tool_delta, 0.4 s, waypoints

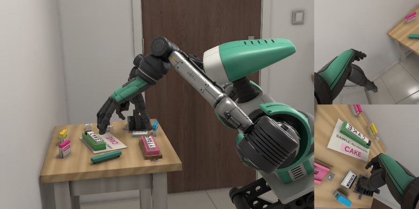R -119 414 1508, 18 92 34, -98 20 -1, 23, tips 15 21 124, 15 74 126, 6 44 74, -10 40 66, -21 39 59. L -88 302 988, 0 100 -1, 100 0 4, 96, tips 15 12 123, 21 -106 124, 4 -106 125, -13 -107 122, -28 -104 102. Camera 501, -1 24 97, 100 3 0

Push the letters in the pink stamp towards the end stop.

R450528512468476445501t500500500i500500500m500500500r500500500l500500500 L500500500500501499500
